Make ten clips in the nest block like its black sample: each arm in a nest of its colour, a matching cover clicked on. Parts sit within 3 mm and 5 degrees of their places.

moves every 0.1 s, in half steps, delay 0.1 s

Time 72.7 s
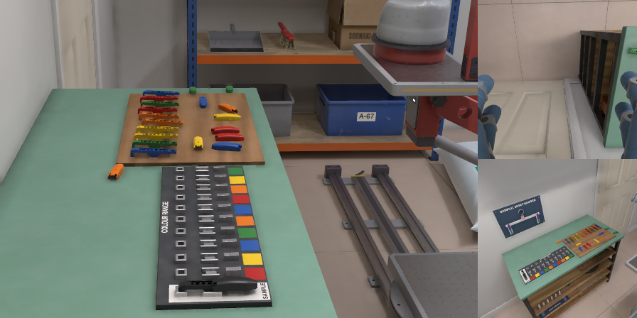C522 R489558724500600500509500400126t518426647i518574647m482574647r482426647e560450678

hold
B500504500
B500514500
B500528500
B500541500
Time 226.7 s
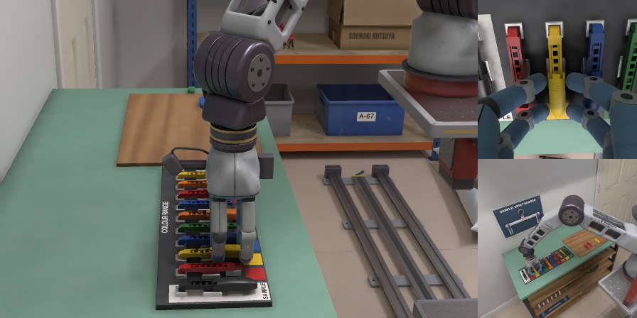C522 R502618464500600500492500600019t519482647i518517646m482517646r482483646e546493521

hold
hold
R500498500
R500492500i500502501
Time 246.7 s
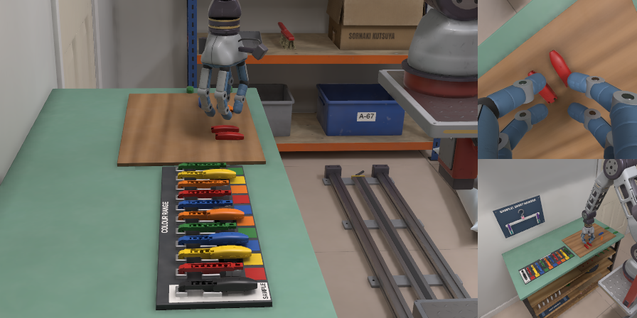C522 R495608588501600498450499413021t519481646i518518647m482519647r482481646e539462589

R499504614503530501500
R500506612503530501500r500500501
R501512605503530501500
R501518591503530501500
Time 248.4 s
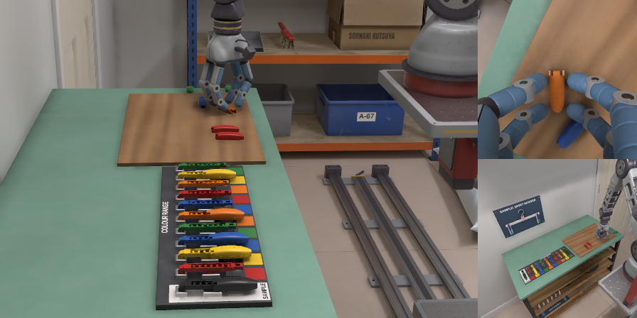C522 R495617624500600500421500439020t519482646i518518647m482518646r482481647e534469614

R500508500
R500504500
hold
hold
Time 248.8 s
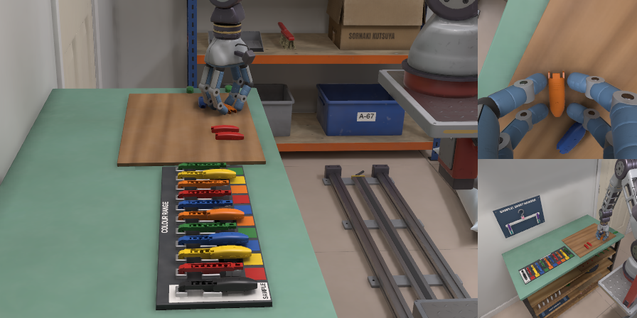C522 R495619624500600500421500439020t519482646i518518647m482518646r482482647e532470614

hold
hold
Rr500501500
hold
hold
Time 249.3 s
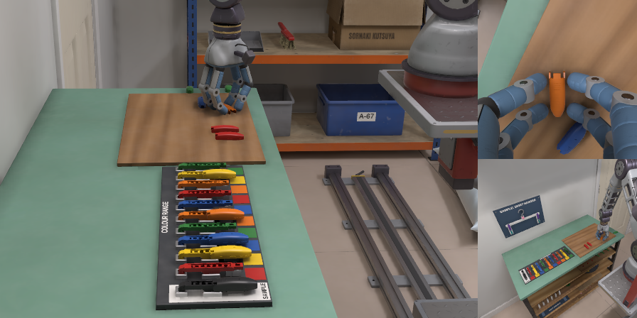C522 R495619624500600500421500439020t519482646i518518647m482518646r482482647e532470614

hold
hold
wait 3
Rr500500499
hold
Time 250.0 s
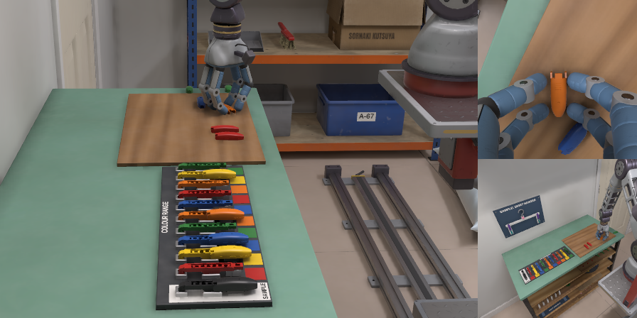C522 R495619624500600500421500439020t519482646i518518647m482518646r482482647e532470614

Ri500498500m500499500r500501500
R500502500t500504500i500495500m500496500r500503500
R500504500i500495500m500495500
Rt500504500i500495500m500495500r500504500
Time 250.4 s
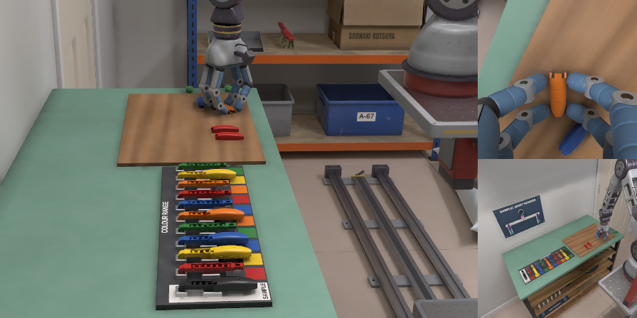C522 R495619624500600500421500439018t519483646i518517647m482517646r482484646e532470614

Rt500499500i500499500m500498500r500504500
Rt500503499i500496499m500496499r500504499
Rt500504498i500494498m500495498r500505498
R502496499r500504498
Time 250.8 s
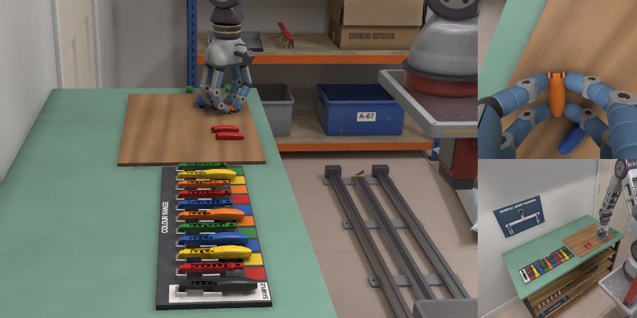C522 R495619624500600500421500439015t519484647i518515647m482514647r482485647e532470614

R502484499
R500472500i500496498
R498466501t500503499
R500474500
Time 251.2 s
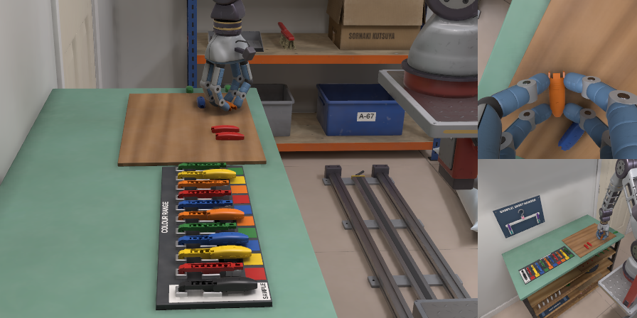C522 R495616624500600500421500439013t519485646i518515646m482514646r482485646e534468613

Rm500496499
hold
hold
R499486485500514500500
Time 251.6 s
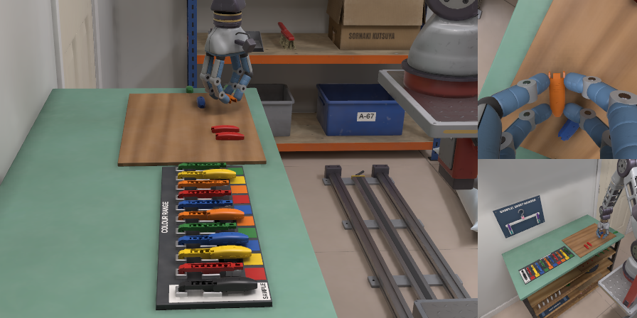C522 R495613624500600500421500439013t519485646i518515646m482514647r482485646e537466613

R500474464500528500500
R502474432500546500500
R500484406500558500500
R502492387500566500500
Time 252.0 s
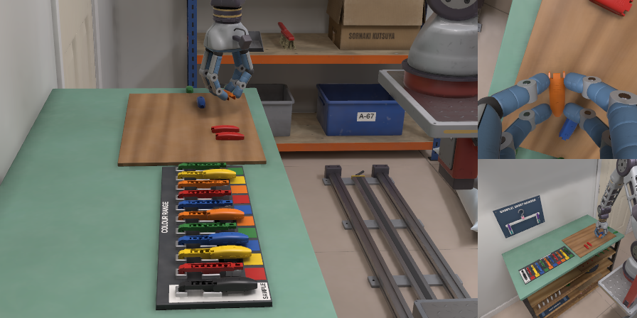C522 R495609617500600500411500454014t519485646i518515646m482514647r482485646e539463608

R502496383500568500500
R502500383500568500500i500495499m500495498
R501502381500568500500
R501502381498568501500
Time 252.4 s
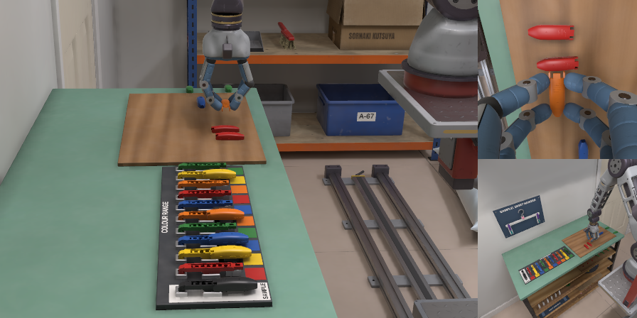C522 R495608594500600501400500498014t519485646i518515646m482514647r482485646e539461594

R501500381498568501500r500505498
R502500383498568501500
R501500381498568501500
R501500381498568501500
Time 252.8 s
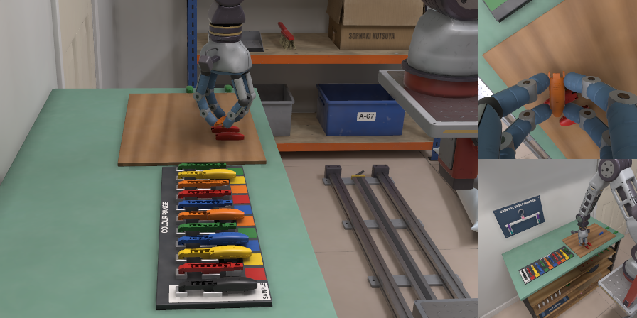C522 R496608570500600501410500544013t519485646i518515647m482514646r482486646e540462579

R501500381499568498500
R501500381499568498500
R502502383498568501500
R503506389498568501500
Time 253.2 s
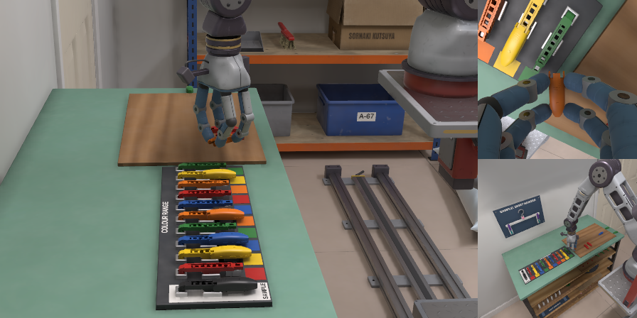C522 R496608545501600501440500580013t519485646i518515647m482514646r482486646e541465565

R501512399498566501500
R498514420498554501500
R499516445500540500500
R500516473500522500500m500496499r500503499
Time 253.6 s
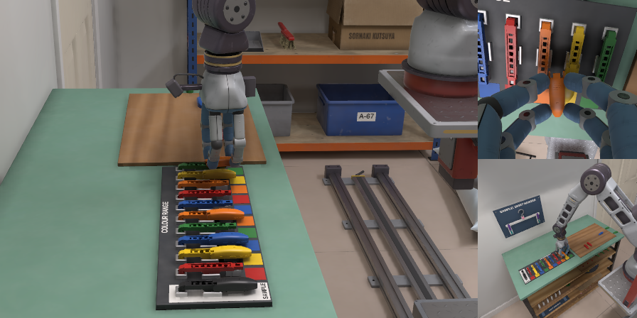C522 R496610525500600500480500598013t519485646i518515647m482514646r482486646e541469554

R500516491
R500510500498502501500
R500508500
hold
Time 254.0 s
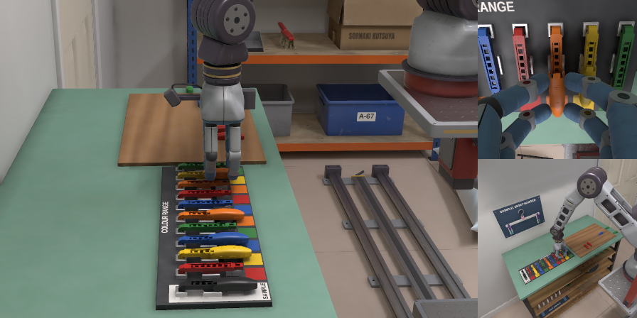C522 R496613521500600500490500600013t519485646i518515647m482514647r482485646e540472551

R500504500
hold
hold
R500502500
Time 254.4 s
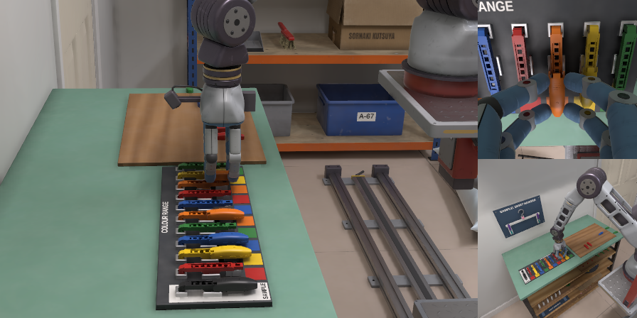C522 R496614521500600500491500600013t519485646i518515647m482514647r482485646e540472551

R500506500
R500510500
R500512500
R500514500
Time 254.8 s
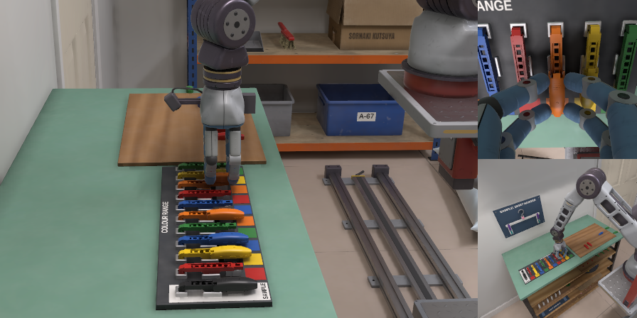C522 R496615521500600500491500600013t519485646i518515647m482514647r482485646e539473550

R500516500
hold
hold
hold
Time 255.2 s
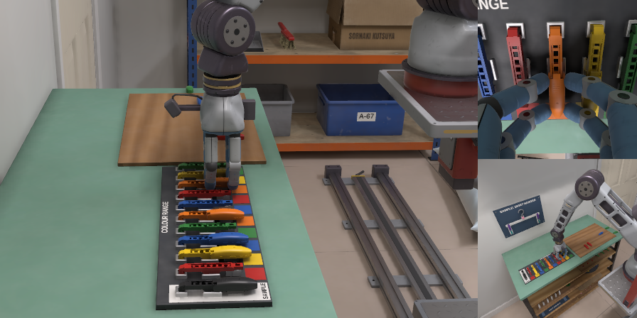C522 R496617521500600500491500600013t519485646i518515647m482514646r482485646e538475550

Rt500502500i500497499m500497499r500503499
Rt500501500i500499500m500499500r500501500
Rt500499500i500501500m500501500r500499500
hold
Rt500499500i500501500m500501500r500499500
Rt500499500i500501500m500501500r500499500
Rt500499500i500502500m500502500r500498500
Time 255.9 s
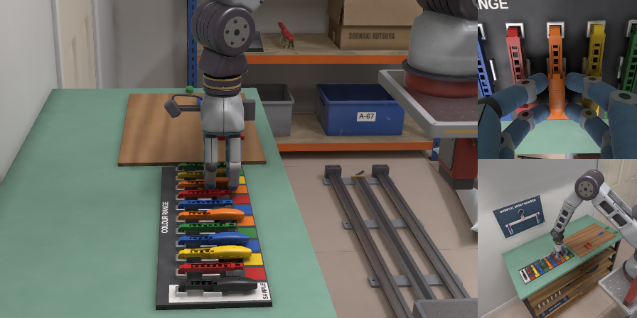C522 R496618521500600500491500600016t519484646i518516647m482515647r482484646e538475550

Rr500499500
Ri500503500m500501500
hold
hold
